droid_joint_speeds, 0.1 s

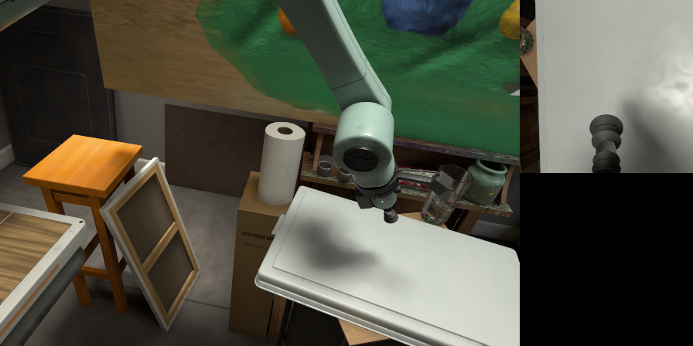R joints 51 55 -14 87 46 9 -5, 553 -689 919, 22 -49 -84, -97 1 -26, 40. Camera 51 -497 1322, 81 8 -58, 17 -98 10

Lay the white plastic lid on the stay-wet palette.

done
